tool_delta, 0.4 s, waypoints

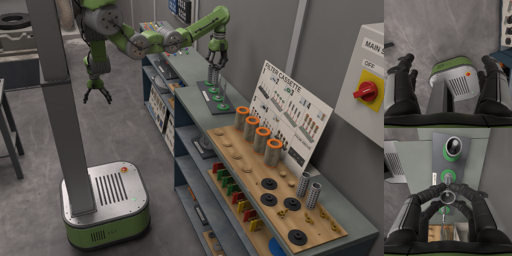R 143 707 1576, -2 100 0, 93 2 36, 3, tips 19 -10 145, 18 9 145, -18 9 145, -18 -9 145. L -540 1047 1789, 0 100 0, 100 0 0, 126, tips 18 74 147, 18 -74 147, -18 -74 147, -18 74 147. Base. Camera 1622, 2 57 82, 100 -3 0

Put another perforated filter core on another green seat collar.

R500500536499500500497t499508496i500487494m500487494r500513494 L500500500 B500500500
